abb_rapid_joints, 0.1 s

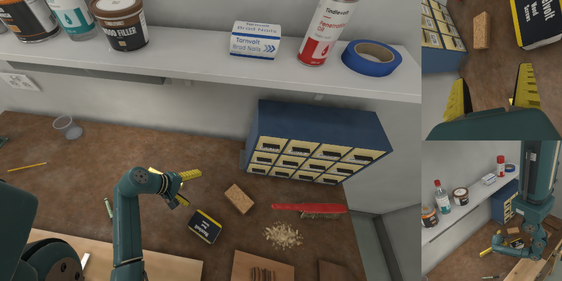R joints -115 -27 19 100 -44 -93 -38, 89 295 993, 64 28 -72, -28 -78 -55, 92. Torso joints 642. Base. Camera 189 70 1667, -9 55 -83, 99 16 0
MoveAbsJ [-114.9,-26.7,19.1,100.1,-44.2,-92.9,-38.1], vmax, fine, tool0;
g_MoveTo 91.9;
Set_torso [641.8];
Set_base [0.0,0.0,0.0];

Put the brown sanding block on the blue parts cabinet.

MoveAbsJ [-111.3,-23.1,18.7,97.9,-44.0,-95.2,-24.6], vmax, fine, tool0;
